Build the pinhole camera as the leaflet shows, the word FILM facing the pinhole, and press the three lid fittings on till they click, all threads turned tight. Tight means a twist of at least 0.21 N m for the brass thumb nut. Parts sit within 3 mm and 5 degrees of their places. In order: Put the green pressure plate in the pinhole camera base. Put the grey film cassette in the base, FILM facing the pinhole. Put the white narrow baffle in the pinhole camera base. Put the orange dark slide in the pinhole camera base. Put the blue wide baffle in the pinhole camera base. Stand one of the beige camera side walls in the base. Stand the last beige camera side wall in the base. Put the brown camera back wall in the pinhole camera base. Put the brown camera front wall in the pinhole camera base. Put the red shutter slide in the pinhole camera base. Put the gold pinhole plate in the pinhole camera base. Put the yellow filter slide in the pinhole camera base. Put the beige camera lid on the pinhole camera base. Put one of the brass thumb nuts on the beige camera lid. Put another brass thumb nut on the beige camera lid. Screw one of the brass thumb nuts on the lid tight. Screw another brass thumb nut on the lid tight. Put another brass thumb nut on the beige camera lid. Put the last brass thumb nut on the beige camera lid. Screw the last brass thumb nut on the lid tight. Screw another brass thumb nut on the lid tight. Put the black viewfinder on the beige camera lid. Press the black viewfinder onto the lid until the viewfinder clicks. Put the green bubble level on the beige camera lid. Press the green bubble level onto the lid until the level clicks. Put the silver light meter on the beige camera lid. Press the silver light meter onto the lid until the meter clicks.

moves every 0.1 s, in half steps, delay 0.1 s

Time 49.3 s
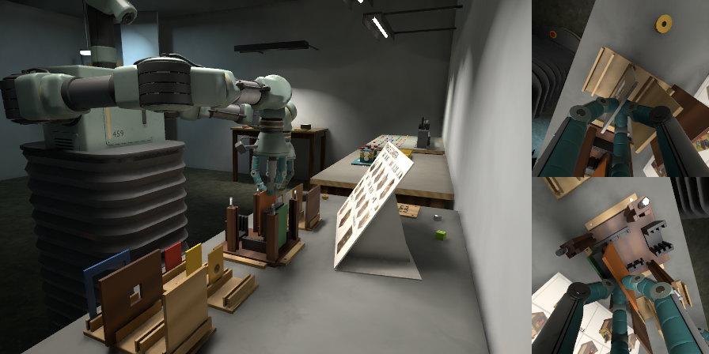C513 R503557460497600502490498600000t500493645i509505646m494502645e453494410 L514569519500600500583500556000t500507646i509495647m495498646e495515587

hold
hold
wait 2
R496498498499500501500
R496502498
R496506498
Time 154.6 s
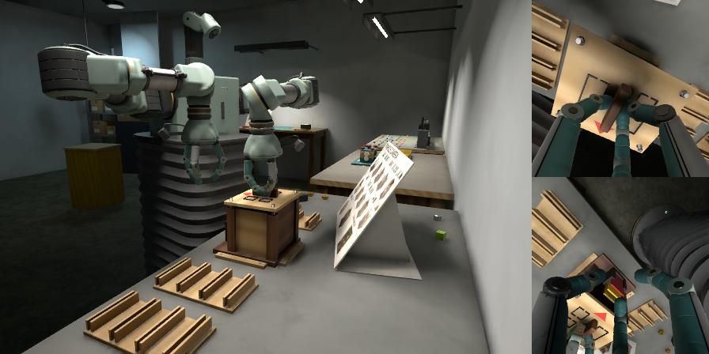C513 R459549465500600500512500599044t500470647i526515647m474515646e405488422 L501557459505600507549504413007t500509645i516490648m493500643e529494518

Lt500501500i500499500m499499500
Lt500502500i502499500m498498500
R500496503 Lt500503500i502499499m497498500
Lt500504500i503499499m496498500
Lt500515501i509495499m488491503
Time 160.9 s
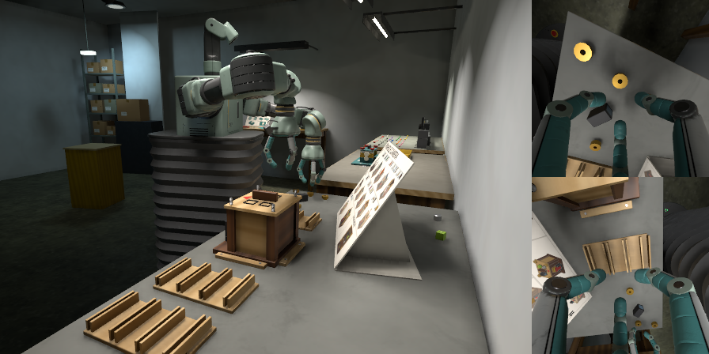C513 R516549512500600500460500592044t500470647i526515647m474515646e492487445 L549579587500600500589500546044t500530647i526485646m474485647e551520656

hold
hold
hold
hold
hold
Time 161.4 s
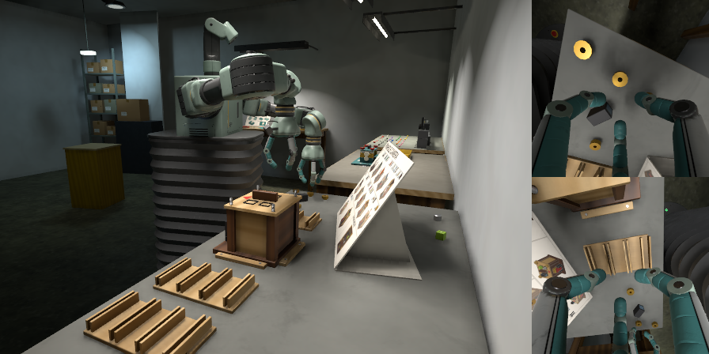C513 R516549511500600501460499592044t500470647i526515647m474515646e492487445 L549579586500600500589500546044t500530647i526485646m474485647e551520656

hold
hold
L498510510500496500500
L498526518500490500500
L498548532500482500500
L497562538500480500500
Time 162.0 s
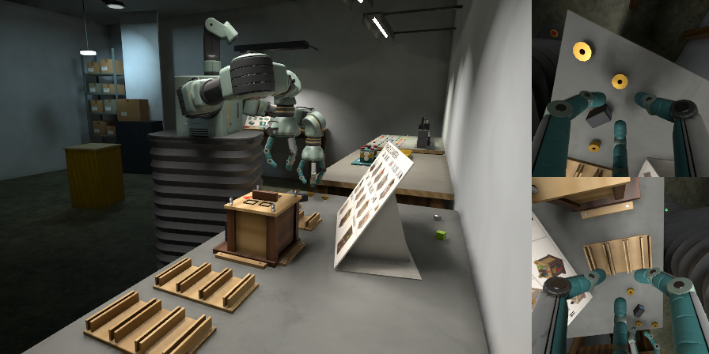C513 R516549511500600501460499592044t500470647i526515647m474515646e492487445 L549581587500600500588500547044t500530647i526485646m474485647e551521657

L499562531499484499500
L499550517
L500530506
hold
hold
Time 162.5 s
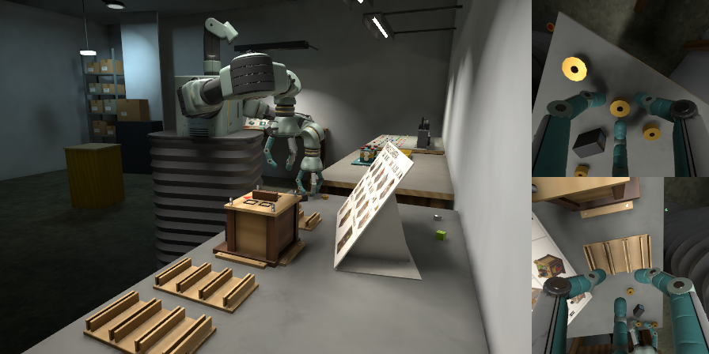C513 R516549512500600501460499592044t500470647i526515647m474515646e492487445 L550593592500600500583500556044t500530647i526485646m474485647e546529662

Lt500496500i497502501m504503500
Lt500495500m505503500
Lt500495500i496503500
Lt500495500i495503500m505503500
Lt500495500i495503500m505503500
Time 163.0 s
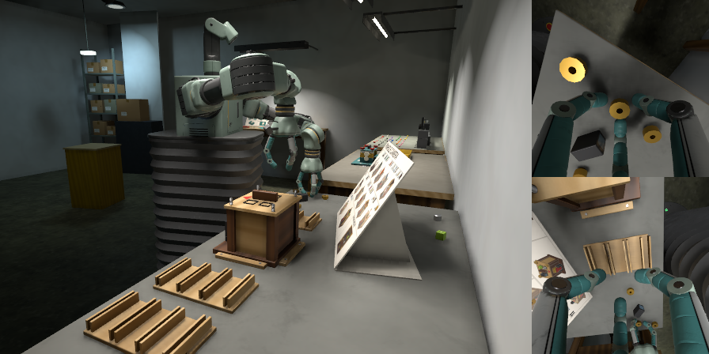C513 R516549512500600501460499592044t500470647i526515647m474515646e492487445 L550593592500600500583500556036t500526647i523486647m478487647e546529662

Lt500495500i495503500m505503500
Lt500495500i495503500m505503500
Lt500495500i495503500m505503500
Lt500499500i498501499m502501499
Lt500492496i488507494m512507494
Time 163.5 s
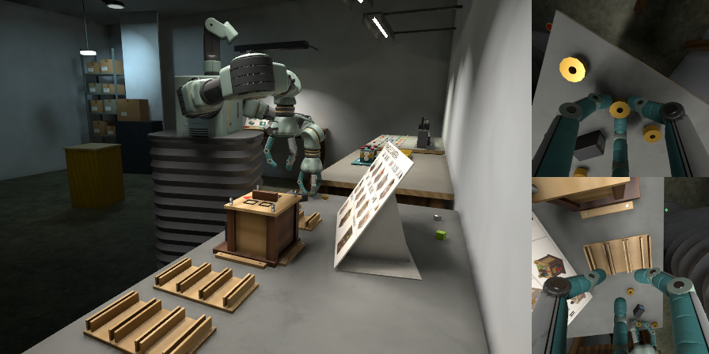C513 R516549511500600501460499592044t500470647i526515647m474515646e492487445 L550593592500600500583500556024t500519647i518490648m483490648e546529662

Lt500484491i479512486m521512486
Lt500479488i473515482m528515481
hold
hold
R508504514 L496480501m527516482
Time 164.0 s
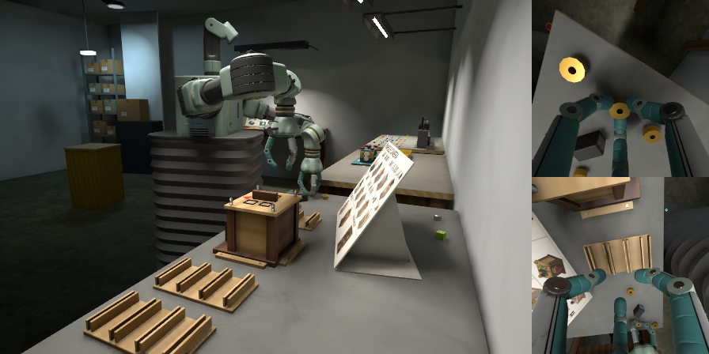C513 R516549512500600501460499592044t500470647i526515647m474515646e492487445 L550593592500600500583500556020t500517645i516491646m484490647e546529662

R522514532500502500500 L497460508
R545528562500504500500 L495430535500504500500
R565542590500506500500 L493412569500508500500
R581550613500506500500 L490400597500512500500
R585554626500506500500 L488400607500512500500
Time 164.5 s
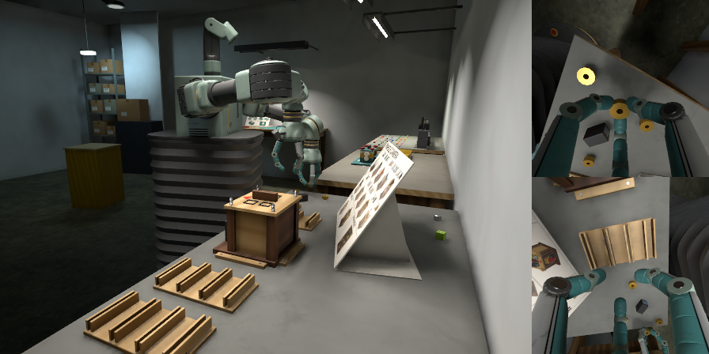C513 R524554522500600501462499592044t500470647i526515647m474515646e503490452 L549582598501600500584500554020t500517645i516491646m484491647e546523667

R586554630 L487418589501510501500
R585554632500504497500 L489440562501508501500i474512484m527516481
R585554629500506497500 L493468531
R583554627
R583556627500506500500
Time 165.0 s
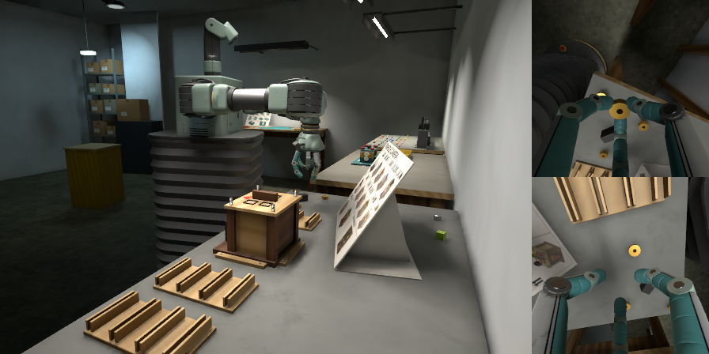C513 R543566550499600500466500594044t500470647i526515647m474515646e525499479 L547568614500600500588500548020t500517645i516491646m484491647e539511683

R582558629501508499500
R578564621501510499500
R568566611500512497500
R550562579500512497500
R531550548500510497500
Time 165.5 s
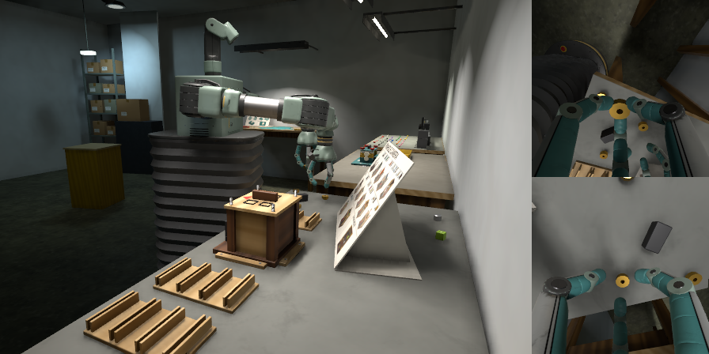C513 R560580576499600500472500596044t500470647i526515647m474515646e535509508 L547568614500600500588500548020t500517645i516491646m484491647e539511683

R514532517
R504514504501504499500
hold
hold
L497496500
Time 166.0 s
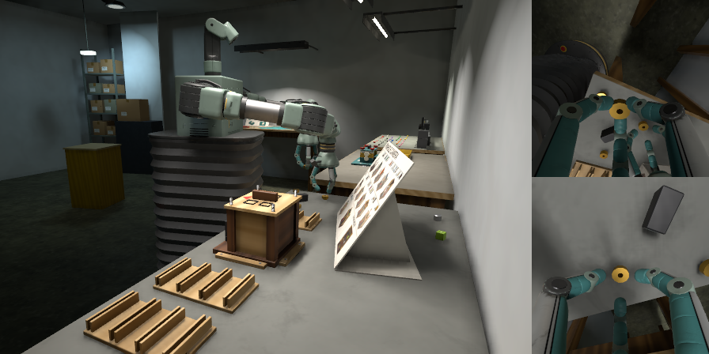C513 R563586580500600500476500597044t500470647i526515647m474515646e535514517 L547568613500600500588500548020t500517645i516491646m484491647e539511683

hold
hold
R496496496 L497496497
R497496494 L496496496
R497496494
hold
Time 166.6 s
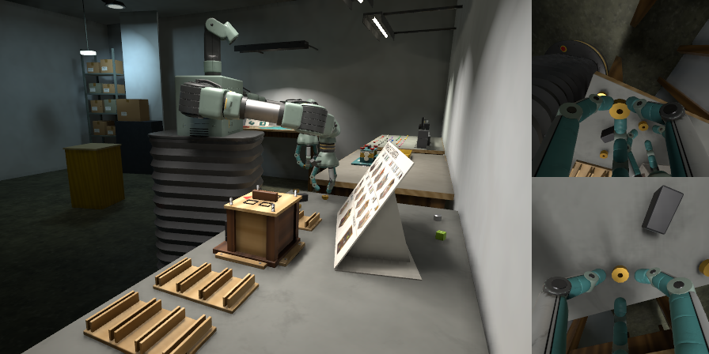C513 R563585580500600500476500597044t500470647i526515647m474515646e535514516 L547568614500600500588500548020t500517645i516491646m484491647e539511683

hold
hold
R497512500 Lt500482491i474512484
R496528501
R496542501
R497542500
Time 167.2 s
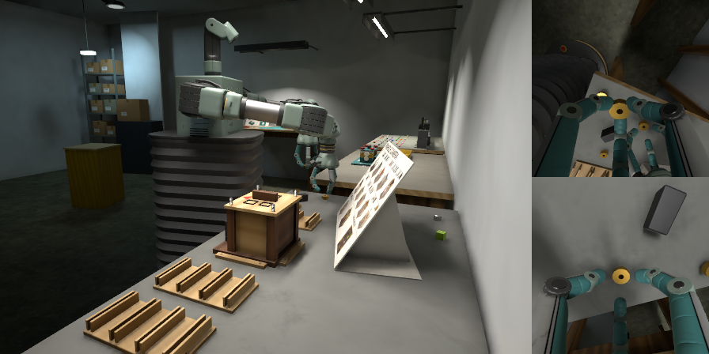C513 R563587580500600500476500597044t500470647i526515647m474515646e535515516 L547568613500600500588500548020t500517646i516490646m484491647e539511682

R499528499
hold
hold
Rt500505500i496497500m503498500
Rt500506500i495497500m504498500 Lm528515480
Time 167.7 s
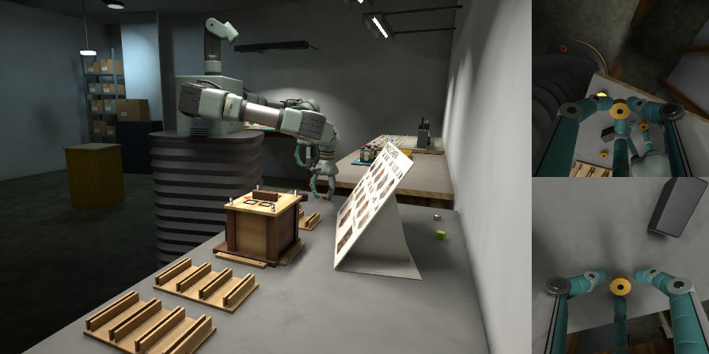C513 R563593580500600500476500597044t500470647i526515647m474515646e534519517 L547568613500600500588500548020t500517646i516490646m483491647e539511682

Rt500506500m504498500
Rt500506500i495497500m504498500
Rt500506500i495497500m504498500
Rt500506500i495497500m504498500
Rt500506500i495497500m504498500
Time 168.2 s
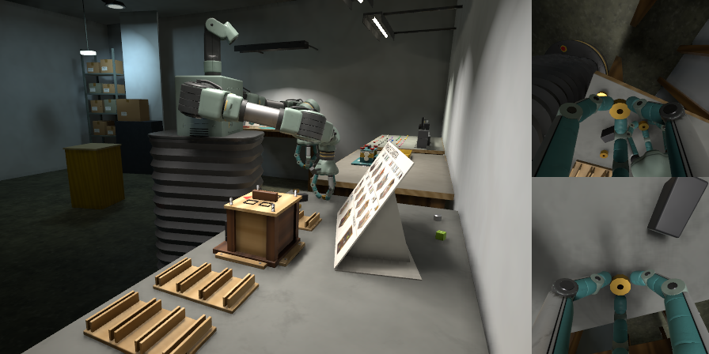C513 R563593580500600500476500597029t500479647i519511647m479512646e534519517 L547568613500600500588500548020t500517646i516490646m484491647e539511682

Rt500501499i499499499m504498500
Rt500500499m504498500
Rt500509496i489493495m509495496
Rt500518492i479488489m517490490
Rt500518492i478488488m517490489
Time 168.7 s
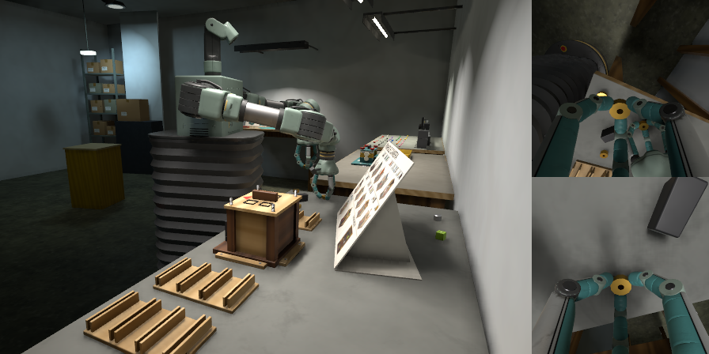C513 R563593580500600500476500597023t500481647i518510647m483510647e534519517 L547568613500600500588500548020t500517646i516490646m484491647e539511683

Lt499482490i475512485m529514480
Rt500515493
Ri480487488
hold
hold
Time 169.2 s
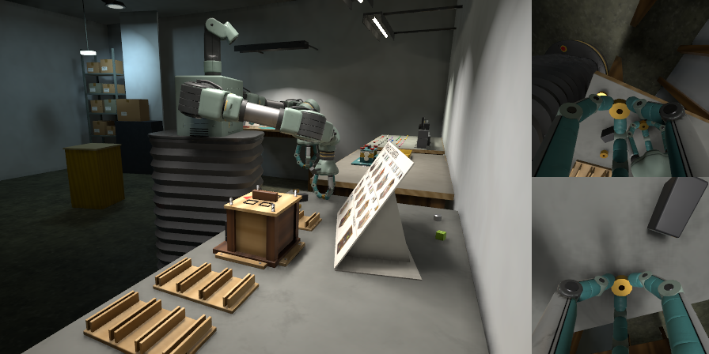C513 R563593580500600500476500597021t500483646i516510647m484509645e534519517 L547568613500600500588500548020t500517645i516490646m484490647e539511682

R497480497500498500500
R496462493500494500500
R491452473500472500500
R482452448500446500500
R476454416499414499500
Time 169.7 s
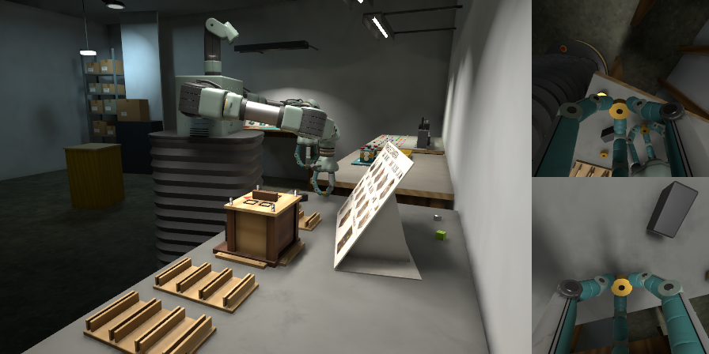C513 R562589579500600500472500596021t500483646i517510647m484509645e535516516 L547568613500600500588500548020t500517645i516490646m484490647e539511682

R469450397500392500500 L497496494
R467448386500376500500t500516492i478486486m518491490 L499494484500498500500
R466446381499370501500t500518490i476484484m520490488 L501490466500494500500
R464444380499368501500t500520489i474483482m522488486 L506484434500486500500
R464444380499368501500t500521489i472483481m523487486 L512480404500482500500
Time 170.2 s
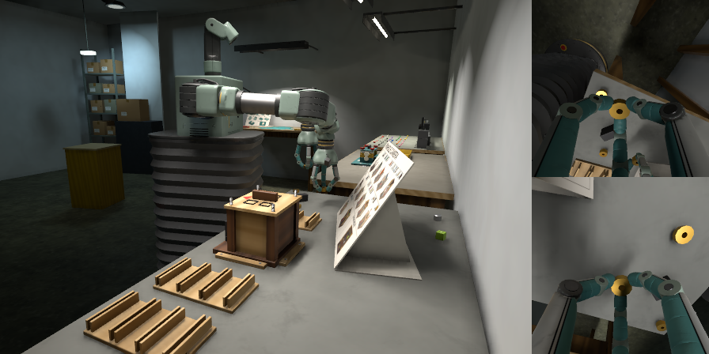C513 R557579559500600500413500550020t500483646i517510647m484510645e532502495 L547568611500600500587500549020t500517645i516490646m484490647e541511681

R463446378499368501500 L514476383500478500500
R466446379500368500500 L514476380500478500500
R466446379500368500500 L510478403500480500500
R464444380499368501500 L507484431500486497500
R464446383499370501500 L501490466
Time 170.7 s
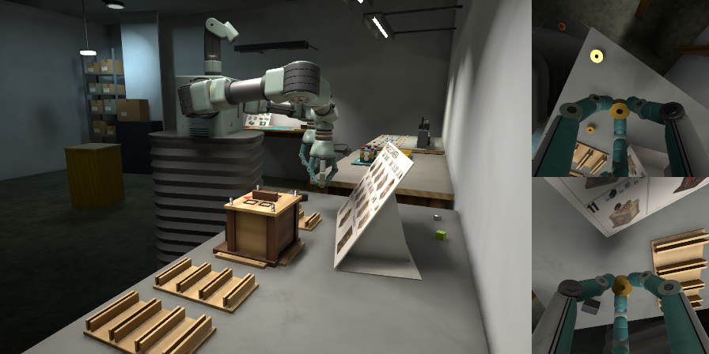C513 R550568533501600500410501457020t500484646i517510647m484510645e520487473 L551564590499600500579500561020t500517645i516490646m484490647e552511659

R466446387499372501500 L498494486
R467446389499374501500
R468446390499372501500
R468448390500374500500 Lt499483491i474511484m528516479
R468450390500376500500e410464447 L499498501
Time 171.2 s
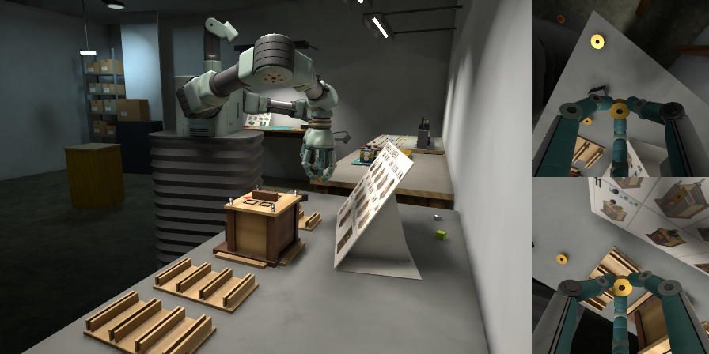C513 R543557508500600500481500402020t500484646i517510647m484510645e502475456 L551563585501600500577499564020t500517645i516490646m484490647e553511654

R469454400500386500500
R475458411499400501500
R480468434499424501500e447502470
R486476456499446501500t501520489i473482480m523488486e467512479
R491486476499468501500
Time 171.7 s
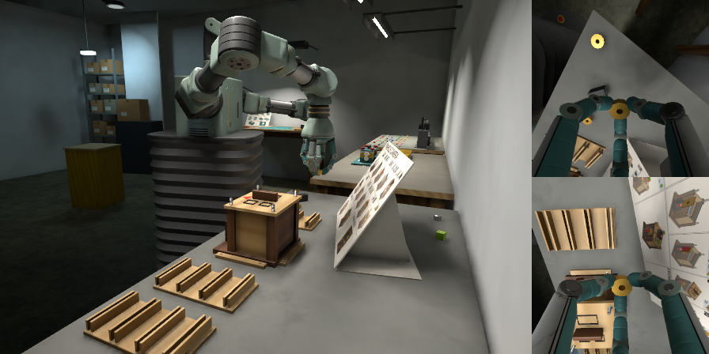C513 R538548488500600501557501418020t500484646i517510647m484510645e484470445 L551563585501600500577499564020t500517645i516490646m484491646e553511654

Rt501517492i477484485m519491490
Rt501514493i480486488m516492492
R497496503499500499500t501514493i479486487
Rt501515493
Rt501515493
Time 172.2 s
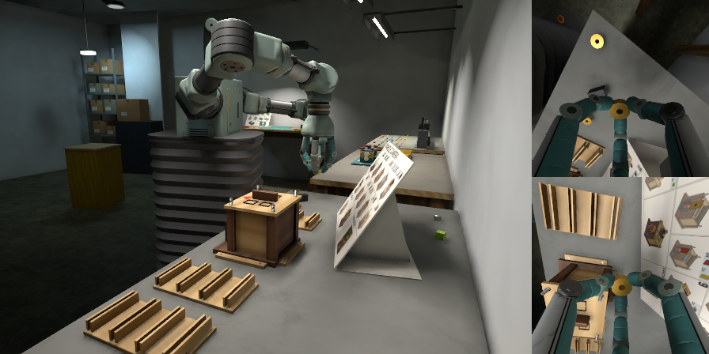C513 R537546484499600500568501426021t500483646i517509647m484510645e481471444 L551563585500600500577499564020t500517645i516490646m484491646e553511654

hold
hold
R500498503
R500498506 L498500504
hold
hold
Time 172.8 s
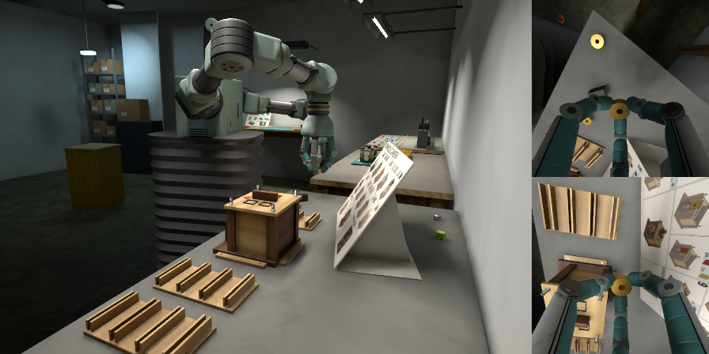C513 R537546484500600500567500426021t500483646i517509647m484510645e481471444 L551563585501600500577499564020t500517645i516490646m484491646e553511654

hold
hold
B499498500
B496491500
Rt501515493i478487487m515492492 L499496501t499483492i475512485m529515480 B490479500
Rt501515493 Lt499483491m529515479 B484465500
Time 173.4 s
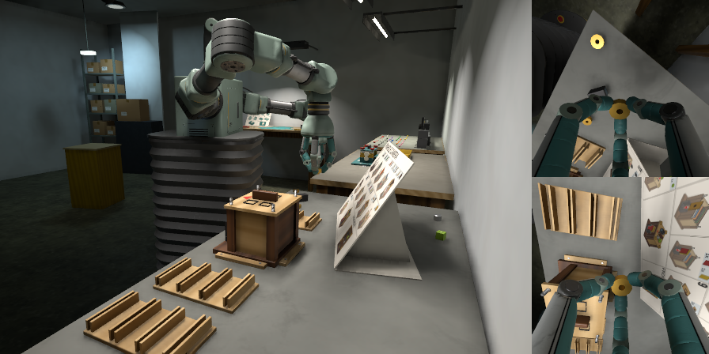C513 R537546484500600500567500426021t500483646i517509647m484510645e481471443 L551563585500600500577500564020t500517645i516490646m484491646e552511654

Rt501515493i478487486 Lt499483491 B479453500
Rt501515493 B475445499
Rt501515493 B473441499
Rt501515493 B473441500
Rt501515493 B475446500
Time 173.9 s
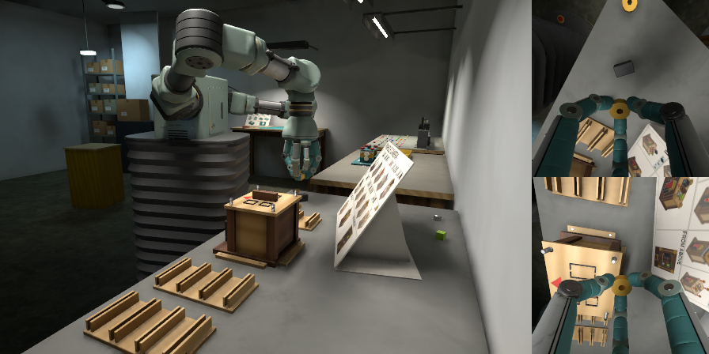C513 R521547462500600500567500426021t500483646i517510647m484510645e465472422 L535563563501600500577499563020t500517646i516491646m484491646e538511633

Rt501515493 B479454500
Rt501515493i478486486 L503500509499500501500 B484465499
Rt501515493 B490478500
Rt501515493
Rt501515493
